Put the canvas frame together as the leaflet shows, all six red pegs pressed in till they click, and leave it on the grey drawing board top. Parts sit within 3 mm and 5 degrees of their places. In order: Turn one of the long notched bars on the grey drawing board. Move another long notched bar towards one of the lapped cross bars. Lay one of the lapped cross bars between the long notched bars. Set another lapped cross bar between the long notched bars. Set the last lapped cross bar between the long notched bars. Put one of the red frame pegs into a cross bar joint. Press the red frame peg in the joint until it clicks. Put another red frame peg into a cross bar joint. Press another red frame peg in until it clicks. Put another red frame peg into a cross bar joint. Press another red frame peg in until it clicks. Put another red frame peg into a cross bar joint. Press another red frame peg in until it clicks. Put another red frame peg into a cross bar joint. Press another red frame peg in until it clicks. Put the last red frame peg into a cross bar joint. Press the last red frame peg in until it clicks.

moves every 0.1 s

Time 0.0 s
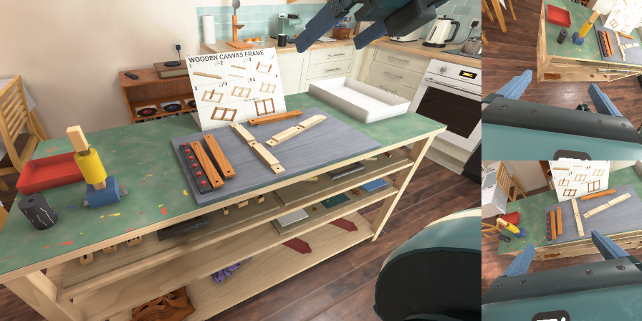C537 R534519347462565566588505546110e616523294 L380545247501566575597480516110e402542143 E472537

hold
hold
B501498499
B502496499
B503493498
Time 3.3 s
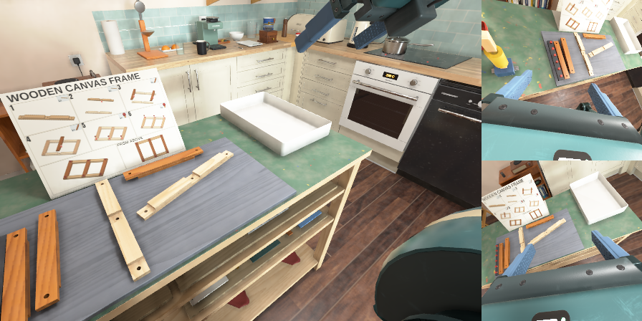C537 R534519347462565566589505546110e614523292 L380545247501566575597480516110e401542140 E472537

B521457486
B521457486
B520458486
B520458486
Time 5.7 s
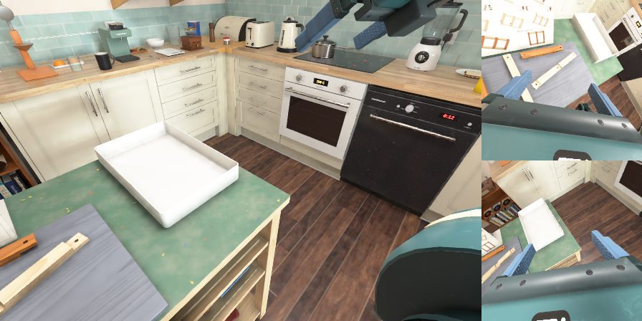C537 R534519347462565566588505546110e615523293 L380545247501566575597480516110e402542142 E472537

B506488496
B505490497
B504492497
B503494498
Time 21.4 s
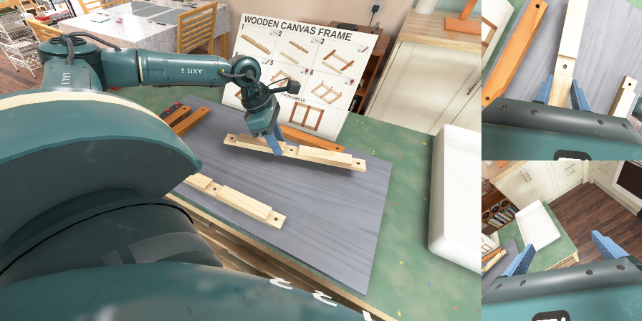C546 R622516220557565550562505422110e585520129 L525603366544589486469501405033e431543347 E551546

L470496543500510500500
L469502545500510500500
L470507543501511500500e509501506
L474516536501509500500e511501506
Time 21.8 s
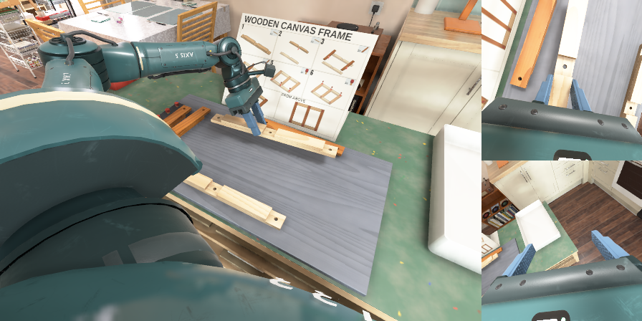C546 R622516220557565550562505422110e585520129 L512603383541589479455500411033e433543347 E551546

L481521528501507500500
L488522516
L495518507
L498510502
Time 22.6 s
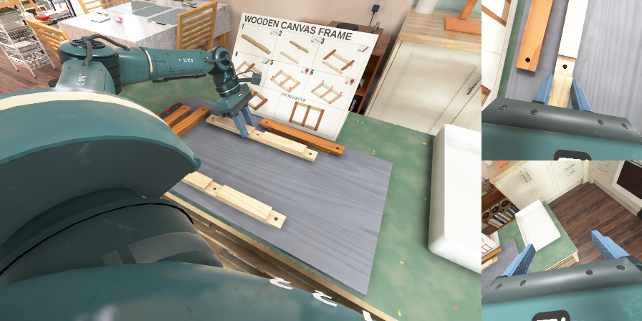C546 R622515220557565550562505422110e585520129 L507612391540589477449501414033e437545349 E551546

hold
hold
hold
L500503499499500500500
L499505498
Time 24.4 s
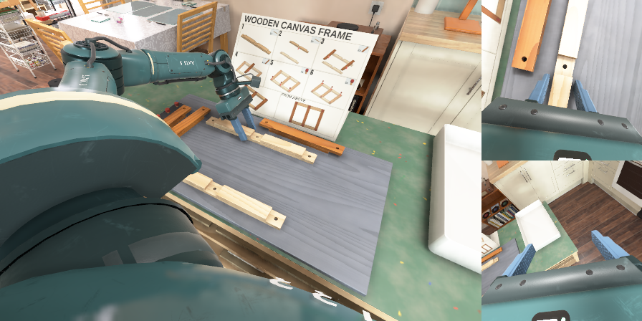C546 R622515220557565550562505422110e585520129 L506614391540588475448499414046e437546350 E551546

L500493500
L501486500
L505476499
L511472498
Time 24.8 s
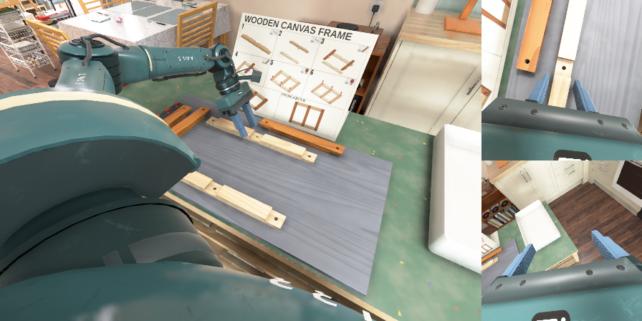C546 R622515220557565550562505422110e585520129 L507609391540588475449499414046e437545349 E551546

L524473495
L536479491500501500500
L546486488
L549492488501501500500
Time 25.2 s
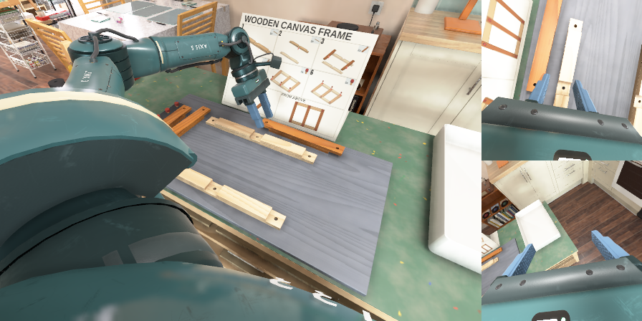C546 R622515220557565550562505422110e585520129 L520599388539589475448499415046e443544352 E551546

L551498488501501500500
L552500487500501499500
L552502487500501499500
L551504488500501500500
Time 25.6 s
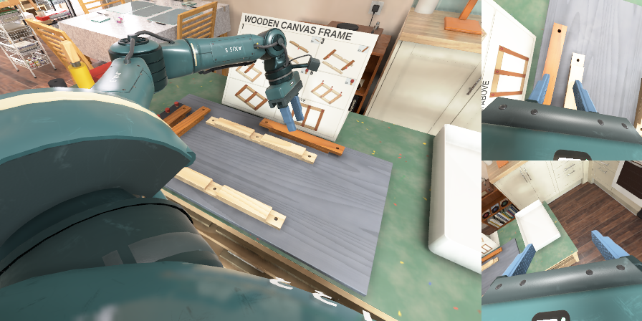C546 R622515220557565550562505422110e585520129 L542599382539588475447500415046e457546355 E551546

L546509489
L539512490500501500500e533503500
L526514493
L514512497
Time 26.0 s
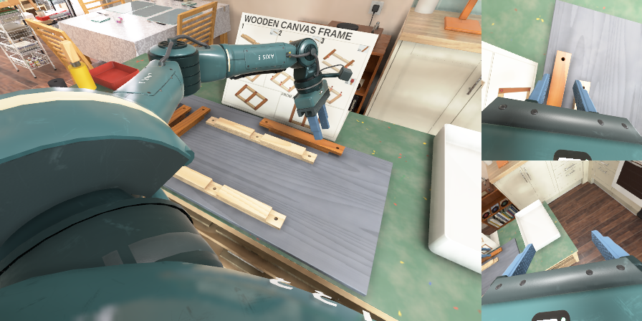C546 R622515220557565550562505422110e585520129 L558603378539589475445500416046e472548355 E551546

L504509499
L501503500
hold
hold
hold
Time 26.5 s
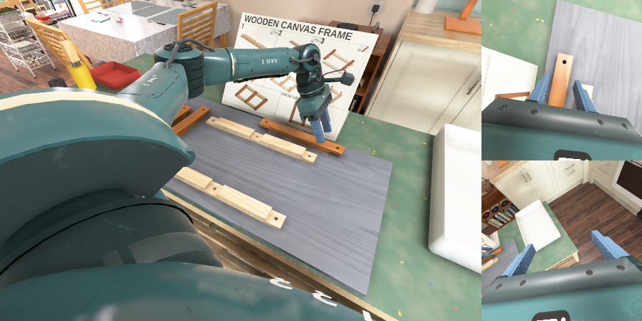C546 R622515220557565550562505422110e585520129 L559605378539589475445500416046e473549355 E551546

L500505500
L500511500
L500515500
L500515500
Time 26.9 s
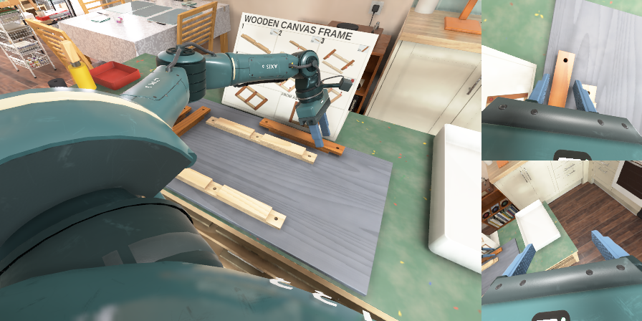C546 R622515220557565550562505422110e585520129 L559610378539589475445500416046e473551355 E551546

L500514500
L499513500
L499508500
hold
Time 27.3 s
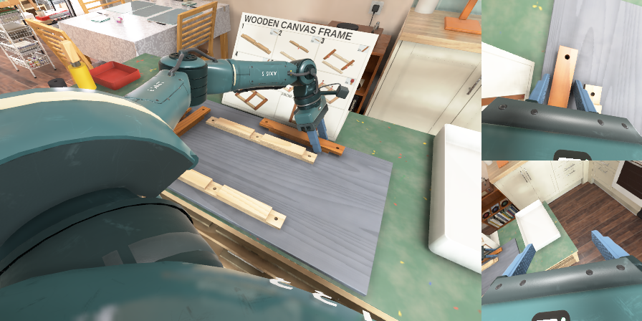C546 R622515220557565550562505422110e585520129 L559614378539589475445500416046e474553354 E551546

hold
L500500500500500500460
L500500500500500500460
L500500500500500500460
L500500500500500500465
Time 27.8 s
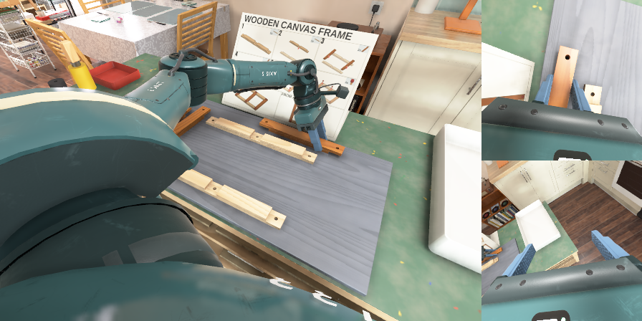C546 R622515220557565550562505422110e585520129 L559614378539589475445500416033e474553354 E551546

hold
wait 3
L500493500
L500486500
L501480500500498500500
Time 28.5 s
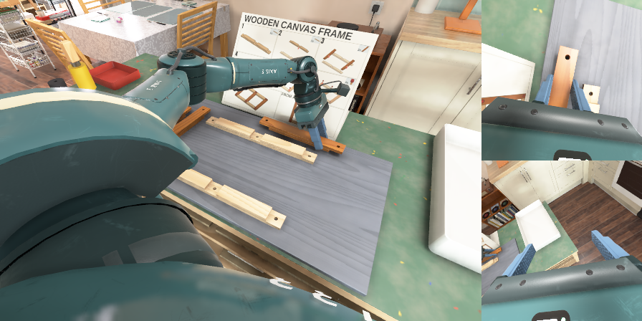C546 R622515220557565550562505422110e585520129 L559611378539589475445500416033e473552355 E551546

L500479499500496500500
L498482496500493500500
L497487494500489500500
L495492492500485500500
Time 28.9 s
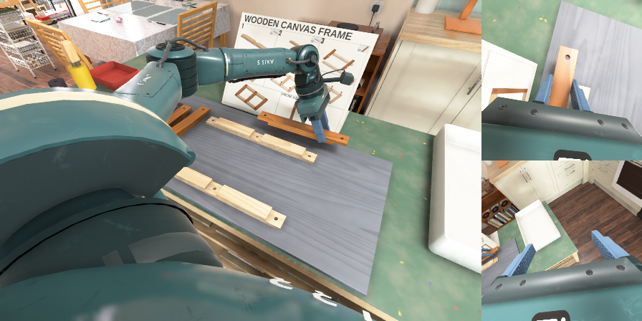C546 R622515220557565550562505422110e585520129 L558604377541589479454500411033e469548355 E551546

L495493491500483500500
L495494491500482500500
L495495491499481500500
L494498491499481500500
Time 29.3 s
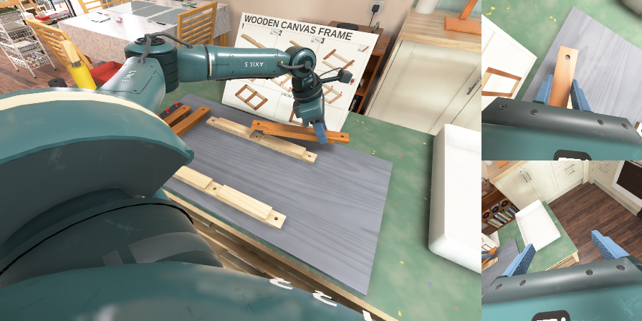C546 R622515220557565550562505422110e585520129 L556602373546588491479501402033e460546355 E551546

L494499491500482501500
L494498491500482501500
L494498491500482500500
L493499491500481500500
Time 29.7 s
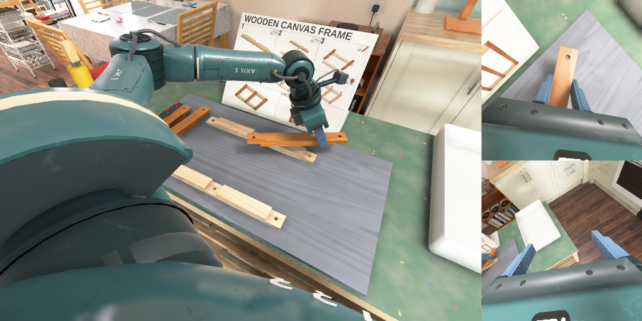C546 R622515220557565550562505422110e585520129 L554601370546589503505501400033e455545355 E551546

L494500491499481501500
L494500491499481501500e497494500
L493501491500481501500
L493500491500481500500
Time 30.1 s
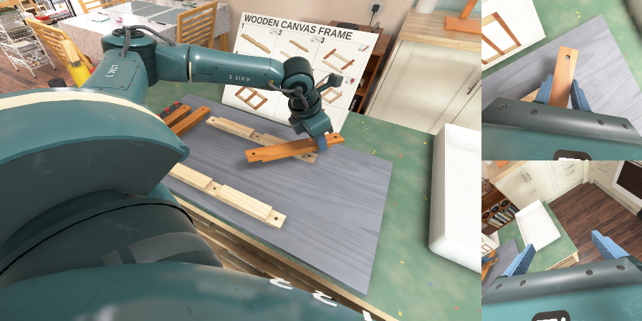C546 R622515220557565550562505422110e585519129 L551601366543589516532501405033e453543354 E551546

L493501491499482500500
L492502491499482501500
L492502491500481501500
L493503490500481501500
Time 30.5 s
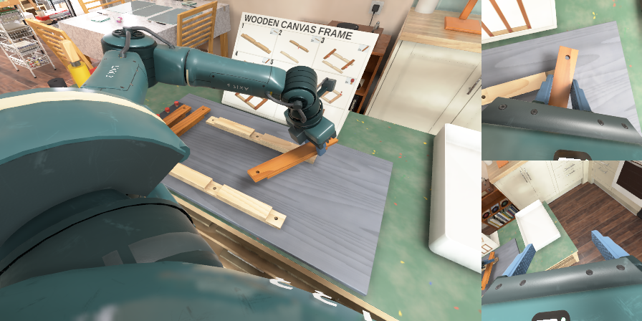C546 R622515220557565550562505422110e585519129 L548602363538589527556501417033e453543354 E551546

L493504490500481501500
L493505490500481501500
L492507491500482501500
L493509491499483500500
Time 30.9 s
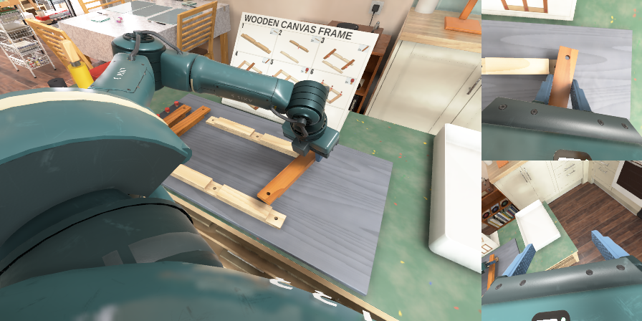C546 R622515220557565550562505422110e585519129 L545604359529589536576502435033e457545355 E551546

L493511492499485500500
L495512495500490501500
L497512497500494501500
L499508498
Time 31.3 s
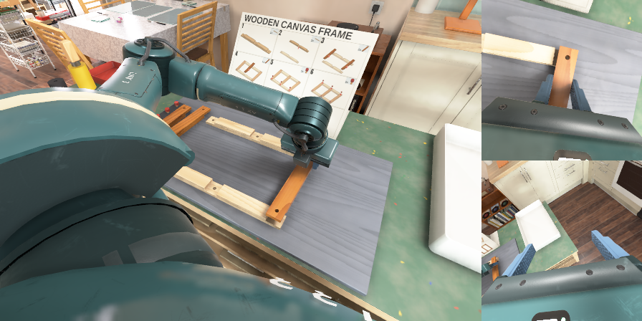C546 R622515220557565550562505422110e585519129 L543608357523589540585502448033e459548355 E551546

hold
hold
L500500500
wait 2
L498500502500499499500
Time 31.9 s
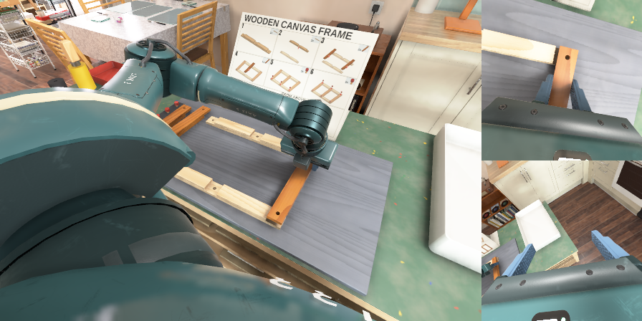C546 R622515220557565550562505422110e585519129 L543609357523589540586502449033e460548355 E551546

L498501504500498499500
L498504503499499500500
L499506501
L499506500499500501500
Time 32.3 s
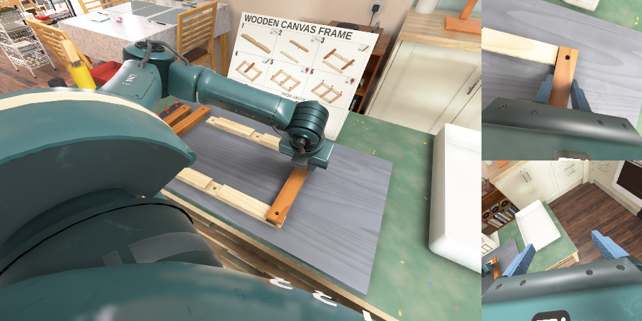C546 R622515220557565550562505422110e585519129 L542611358522589540587501450033e459548355 E551546

L500505501499500501500
L501503502
L502501502
L501499502501500499500
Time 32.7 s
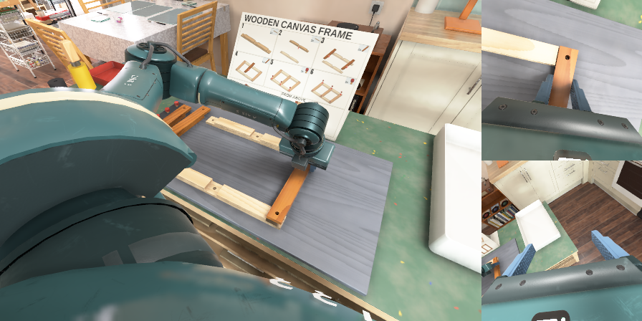C546 R622515220557565550562505422110e585519129 L543612358522589539587501450033e459549355 E551546

L501499501
L500501500502500499500
L500503500502500499500
L499503500
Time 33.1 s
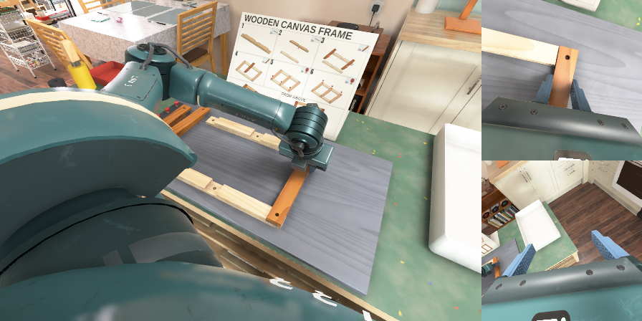C546 R622515220557565550562505422110e585519129 L543613359523588542587501450033e459549355 E551546

L498502500
L498501500
L499501500
hold
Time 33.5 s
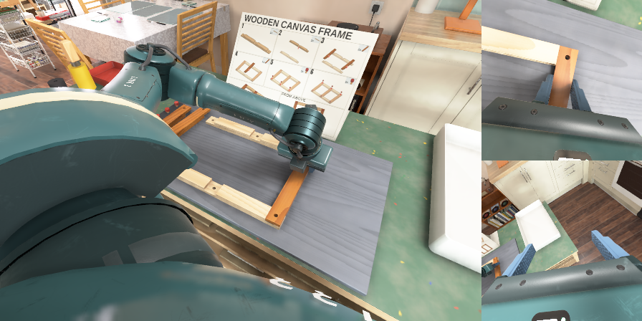C546 R622515220557565550562505422110e585519129 L542613359523588542587501450033e459550355 E551546

L500501500
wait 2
L500500500500500500500
L500500500500500500513
hold
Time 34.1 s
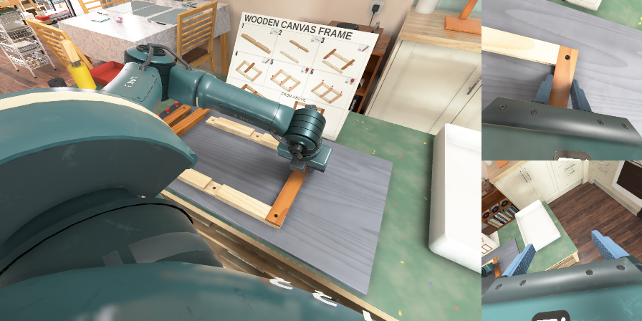C546 R622515220557565550562505422110e585519129 L542613359523588542587501450038e459550355 E551546

hold
L500500500
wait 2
L500493500e499493501
L500485500
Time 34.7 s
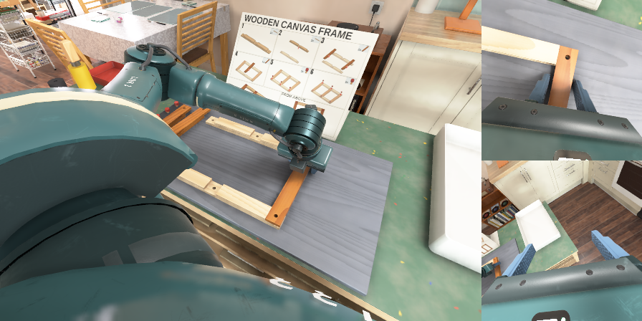C546 R622515220557565550562505422110e585520129 L542613359523588542587501450046e459549355 E551546

L500474500
L500469500
L501470500
L500479500
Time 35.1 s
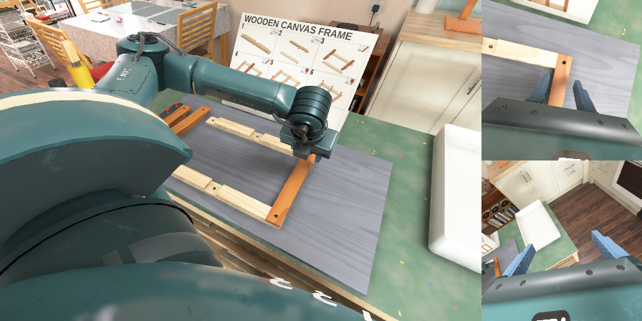C546 R622515220557565550562505422110e585520129 L542602358523588542587501450046e458545355 E551546

L500489500
hold
hold
hold
B499501500
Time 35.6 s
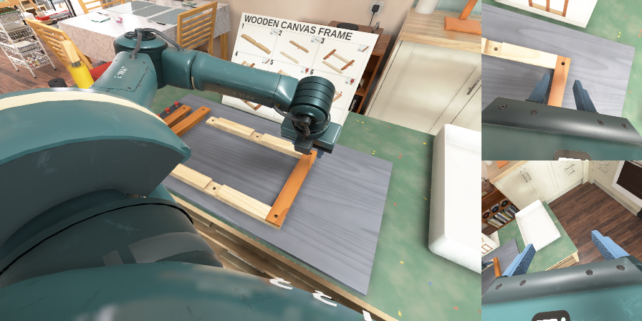C546 R622515220557565550562505422110e585520129 L542599358523588542587501450046e457544355 E551546

B494505500
B487512500
B480519500
B475525500
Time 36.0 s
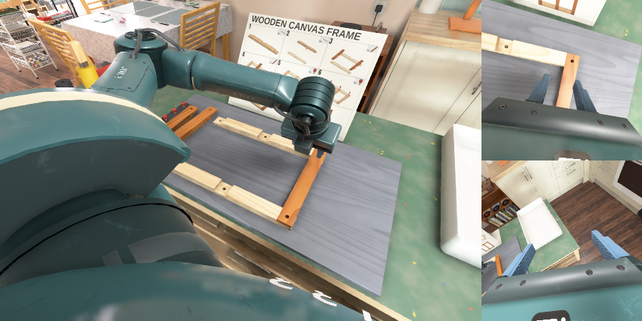C546 R622515220557565550562505422110e587520129 L542599358523588542587501450046e459544355 E551546

B470529500
B465533499
B463535499
B461537500
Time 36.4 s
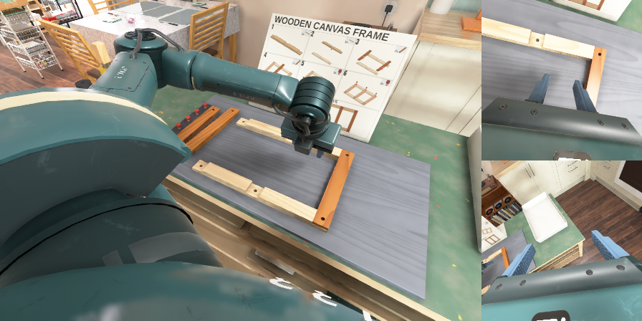C546 R622515220557565550562505422110e588520129 L542599358523588542587501450046e460544355 E551546

B462536500
B463535500
B465533499
B468530500
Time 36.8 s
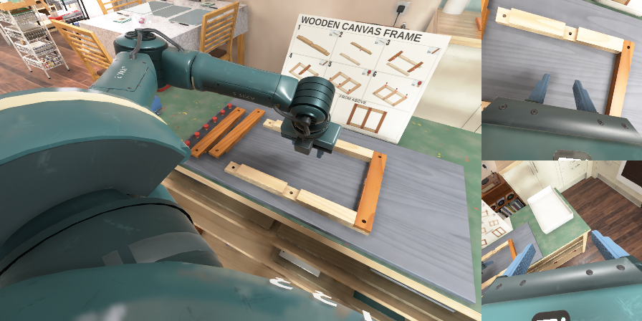C546 R622515220557565550562505422110e588520129 L542599358523588542587501450046e460544355 E551546

B473526500
B479520500
B486514499
B492508500
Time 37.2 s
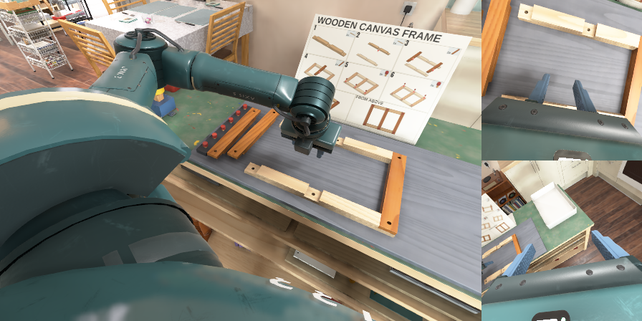C546 R622515220557565550562505422110e586520129 L542599358523588542587501450046e458544355 E551546

hold
hold
hold
hold
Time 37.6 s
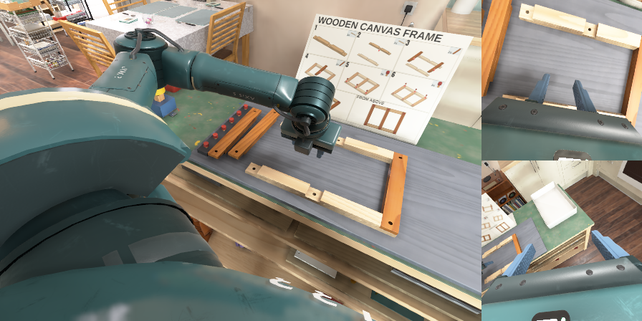C546 R622515220557565550562505422110e585520129 L542599358523588542587501450046e457544355 E551546

hold
L498500506
L495500512
L490501523500501500500
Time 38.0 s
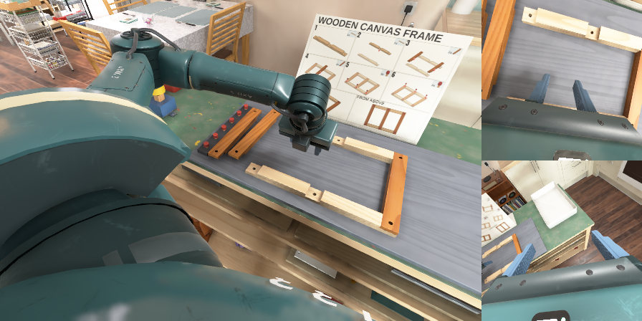C546 R622515220557565550562505422110e585520129 L541599362523588542587501450046e456544355 E551546

L487501533
L484501541500502499500
L482501544500502499500
L481501547501502499500
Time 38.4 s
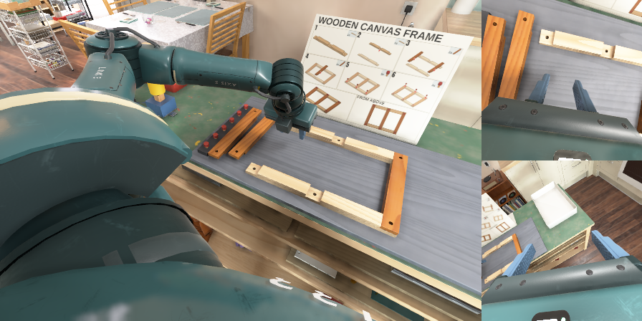C546 R622515220557565550562505422110e585520129 L534599378525588541585500448046e447543353 E551546

L481501547501502500500
L481502547
L482504545500502499500
L483508542
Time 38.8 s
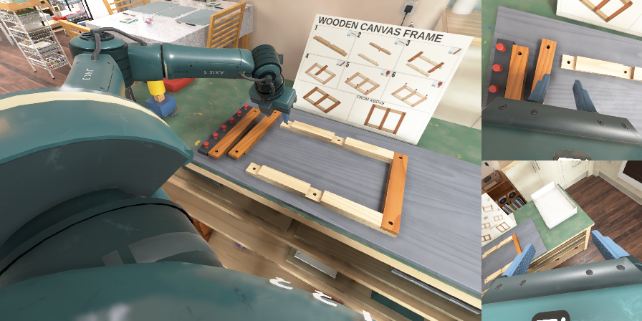C546 R622515220557565550562505422110e585520129 L526601398527588540584500445046e442543351 E551546

L485512535501501500500
L490514523501501500500e502500501
L495513511
L499506504
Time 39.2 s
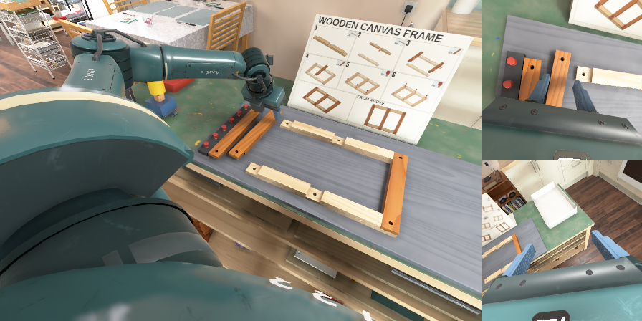C546 R622515220557565550562505422110e585520129 L523606406527587540583500444046e442543351 E551546

hold
hold
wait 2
L500501500
hold
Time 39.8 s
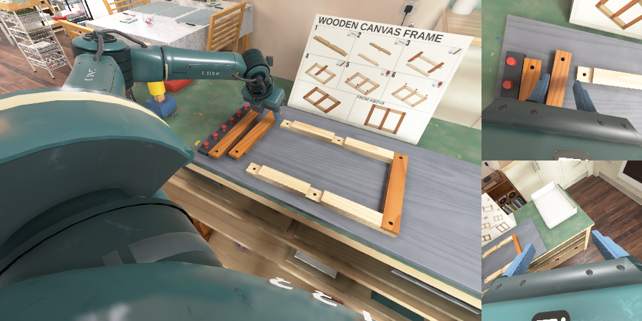C546 R622515220557565550562505422110e585520129 L523606406527587540583500444046e442544351 E551546

L500503503
L499506505500499500500
L499511504
L499514502
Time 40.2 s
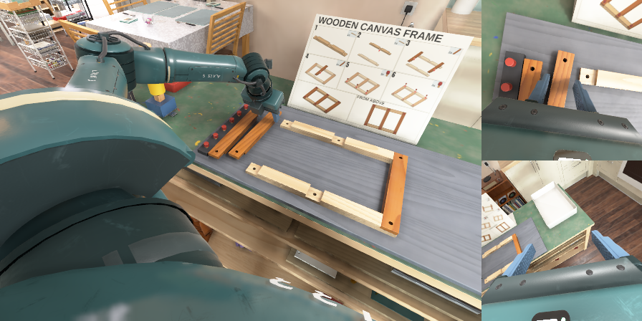C546 R622515220557565550562505422110e585520129 L522609407527587541584500445046e443544352 E551546

L499514500
L500512499
L500507500
hold
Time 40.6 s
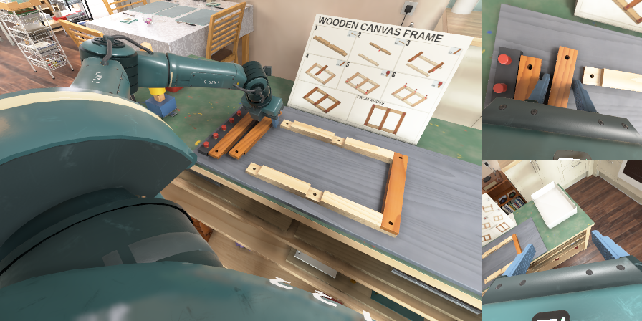C546 R622515220557565550562505422110e585520129 L522613407527587541584500445046e443546352 E551546

L500500500
L500500500500500500460
L500500500500500500460
L500500500500500500460
L500500500500500500463
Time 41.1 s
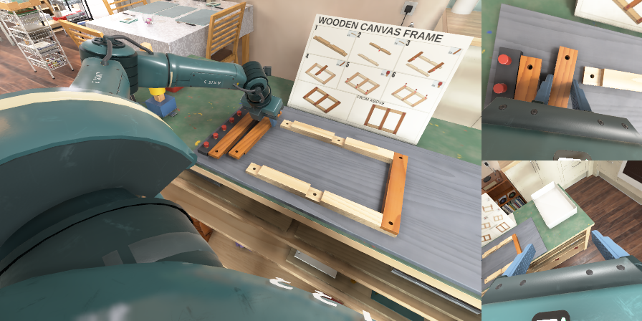C546 R622515220557565550562505422110e585520129 L522613407527587541584500445034e443546352 E551546

hold
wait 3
L500492500
L501483499
L503474497
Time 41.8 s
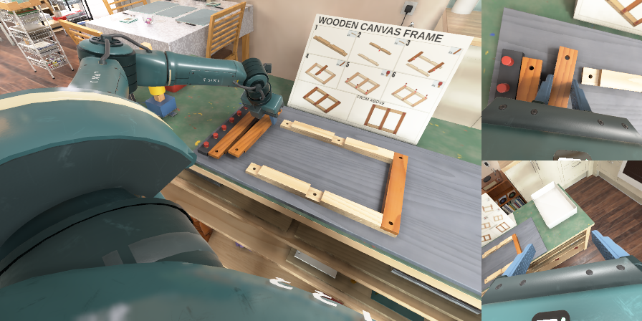C546 R622515220557565550562505422110e585520129 L522610407527587541584500445033e443545352 E551546

L506471493500499501500
L513477483499498501500
L521488472499497501500
L522503470499497501500
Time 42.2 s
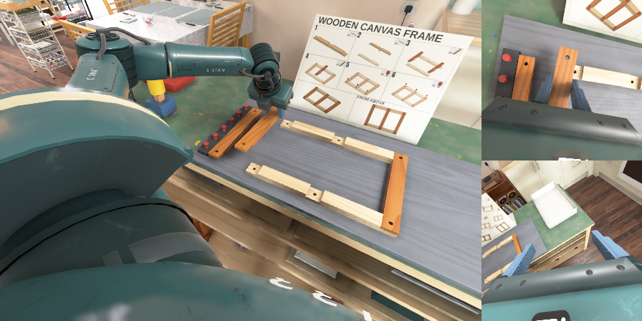C546 R622515220557565550562505422110e585520129 L527602401525588541585500447033e444543352 E551546

L518514475499497500500
L510520485499498500500e511502503
L505519493e508502502
L502510498
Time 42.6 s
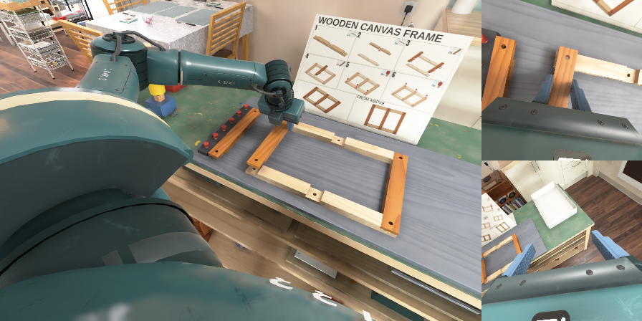C546 R622515220557565550562505422110e585520129 L533608394523588541587500450033e449545353 E551546

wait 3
L500500500
hold
hold
L498500501
L495500503
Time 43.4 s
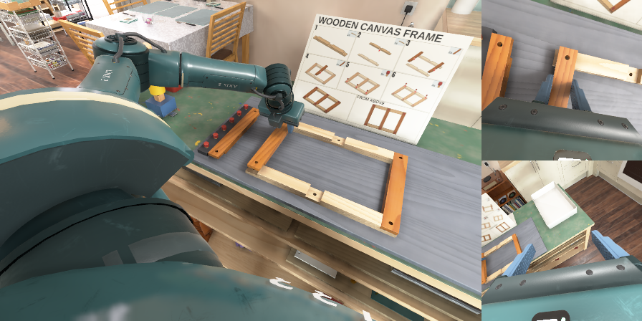C546 R622515220557565550562505422110e585520129 L533609394524588541586500450033e449545353 E551546

L494501504500499501500
L496501503
L498504501499500501500
L499506500
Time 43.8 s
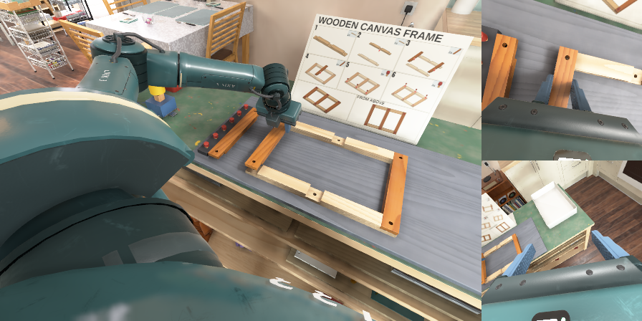C546 R622515220557565550562505422110e585520129 L531610395522588541587501450033e448545353 E551546

L500506500498500501500
L501504500
L502502501
hold
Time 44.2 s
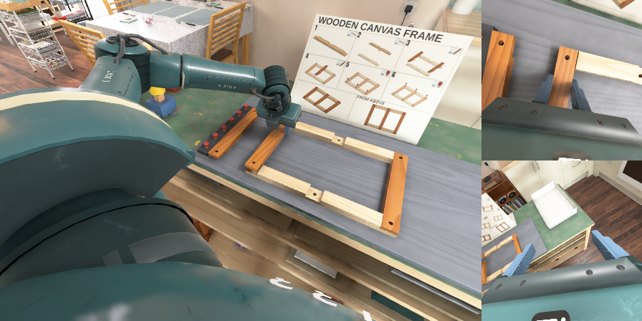C546 R622515220557565550562505422110e585520129 L531612395522589540587501450033e449546353 E551546

L500500501501500499500
L500500501502500499500
L500502500502500499500
L500503500502500499500
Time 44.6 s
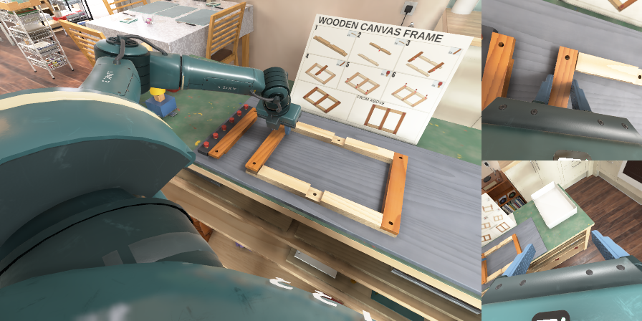C546 R622515220557565550562505422110e585520129 L531612395523588542587501450033e449546353 E551546

L500503499
L501502499
hold
L501501499
